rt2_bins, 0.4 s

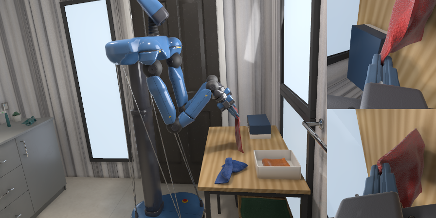R 520 -76 246, 58 6 -81, -80 -17 -58, 5. L 487 141 246, 58 6 -81, -81 -12 -58, 4. Base. Camera 639 -1604 712, -34 91 -25, 94 32 -11

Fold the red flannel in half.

0 134 107 140 138 125 116 242 142 110 139 133 124 121 244 128 128 128
